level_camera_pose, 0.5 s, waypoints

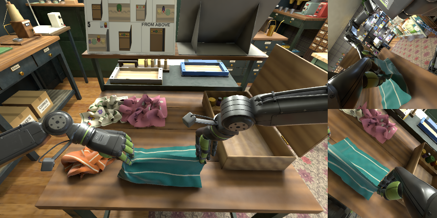R 125 441 277, -7 93 -37, -11 36 93, 0, tips 15 37 125, 21 50 126, 4 48 125, -12 47 122, -27 49 109. L -115 447 268, 40 91 10, -89 36 27, 0, tips 13 -48 124, 22 -54 127, 1 -49 127, -13 -47 122, -28 -49 109. Base. Head 0 40. Camera 538, 1 65 76, 100 -1 0
R531610319493593463489536593000t500500500i500500500m500500500r500500500l500500500 L471612317540591510411536527000t500500500i500500500m500500500r500500500l500500500 B500500500 E500500

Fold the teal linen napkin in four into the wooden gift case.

R531616332497592462491538592000t504534484i499481491m501493496 L471617328531595509406529515000t506472486i497522490m503511493
